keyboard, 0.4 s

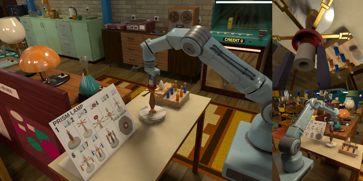R 53 513 1082, 1 100 0, -47 1 88, 41. Camera 760, -3 47 88, 100 6 0

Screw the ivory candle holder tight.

> a9 s11 q44
